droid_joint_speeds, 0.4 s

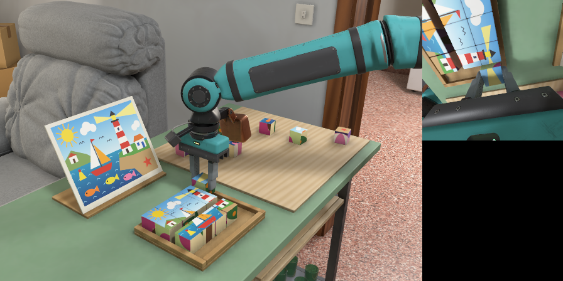R joints -27 11 97 0 72 116, 680 315 58, 0 0 -100, 100 1 0, 39. Camera 114 1014 577, 56 -72 -42, -79 -62 1

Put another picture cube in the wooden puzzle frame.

[0.00, 0.01, 0.03, 0.00, -0.04, 0.00, 0.70]
